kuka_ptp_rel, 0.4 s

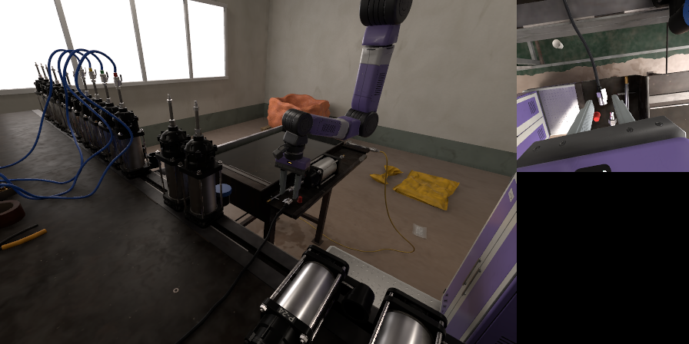R joints -80 -10 7 113 1 -103 -22, 406 298 72, 0 0 -100, 99 10 0, 41. Torso joints 597. Camera 32 948 527, 56 -70 -45, -77 -64 4

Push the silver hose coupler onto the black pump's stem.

PTP_REL {A1 0.61, A2 -0.78, A3 -0.68, A4 -5.11, A5 -0.06, A6 5.77, A7 1.44}
GRIP(38.0)
